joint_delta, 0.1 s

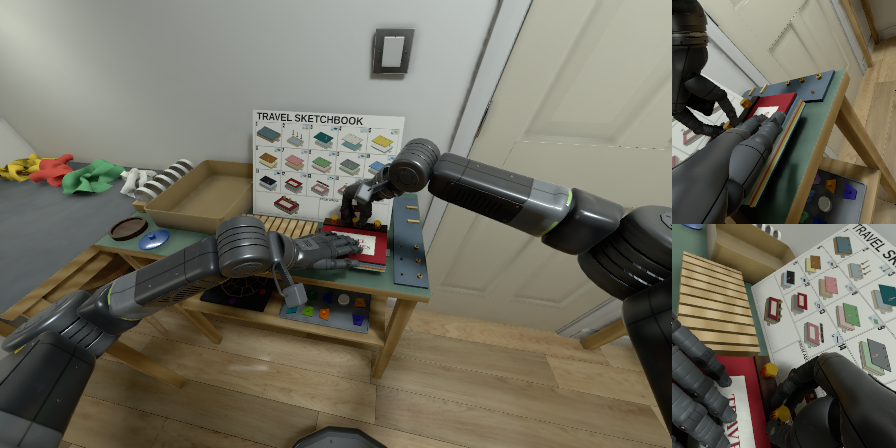R joints 100 27 -86 88 79 -57 20, 594 -11 877, 0 4 -100, 72 69 3, 13, tips 17 33 124, 23 60 125, 5 63 126, -10 42 56, -22 42 51. L joints 66 41 -57 126 54 -72 26, 453 55 832, 9 -8 -99, -67 73 -12, 30, tips 56 -104 75, 27 -143 96, 4 -153 102, -18 -145 98, -40 -123 85. Torso joints 173. Base. Head 4 33. Camera 171 7 1258, 73 6 -68, 7 -100 -1

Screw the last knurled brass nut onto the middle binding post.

R463478563392684462110509t499496500i500504500m500504500r500500500l501500501 L509490489483518474497485t500500500i500500500m500522518r500501501l500501501 B500500500
